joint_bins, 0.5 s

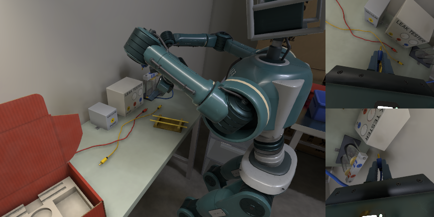R joints 96 25 -89 82 -119 69 -83, 652 -85 259, 66 7 -75, 41 81 43, 13. L joints 119 14 -121 113 -106 72 130, 474 60 185, 56 17 -81, 44 -89 12, 13. Torso joints 366. Base. Camera -79 718 671, 50 -67 -54, -79 -61 3

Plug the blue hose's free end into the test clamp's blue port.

130 145 114 131 121 104 57 0 88 95 115 78 85 94 115 1 129 128 128 128
